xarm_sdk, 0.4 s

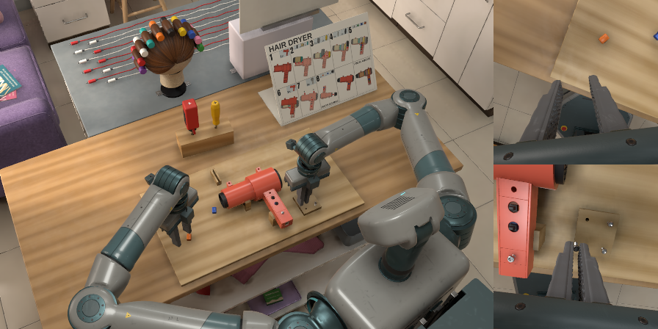R 469 -150 76, 0 0 -100, -19 -98 0, 8. L 538 246 181, 0 0 -100, 35 -94 0, 38. Base. Camera -149 546 1502, 47 -36 -80, -61 -80 0
right.set_servo_cartesian([468.9, -150.2, 76.2, -179.7, 0.0, -10.7])
right.set_gripper_position(53)
left.set_servo_cartesian([538.3, 246.4, 180.7, 179.8, 0.0, 20.3])
left.set_gripper_position(252)
base.move(0.0, 0.0, 0.0)

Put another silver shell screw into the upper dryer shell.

right.set_servo_cartesian([532.9, -93.6, 126.7, -179.8, -0.1, -10.7])
right.set_gripper_position(0)
left.set_servo_cartesian([538.8, 247.0, 180.3, 179.8, 0.0, 20.3])
